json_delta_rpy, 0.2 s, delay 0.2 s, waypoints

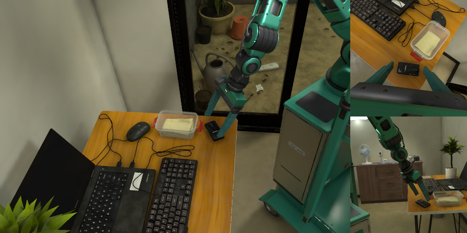R 433 485 55, 12 45 -89, 96 -26 0, 104. Camera -213 990 977, 61 -32 -73, -57 -81 -11

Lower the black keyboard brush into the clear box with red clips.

{"arm": {"position": {"x": 1.1, "y": 0.2, "z": -9.5}, "rotation": {"roll": 0.5, "pitch": 0.2, "yaw": 0.3}}}
